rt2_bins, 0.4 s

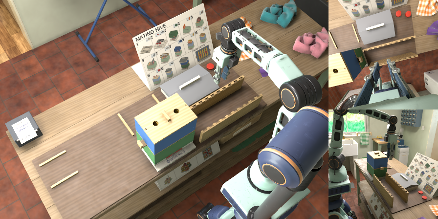R 434 -70 1187, 0 0 -100, 0 -100 0, 28. Base. Camera -151 647 2403, 41 -30 -86, -57 -82 2

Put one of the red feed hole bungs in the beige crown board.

0 128 128 128 128 128 128 203 127 117 128
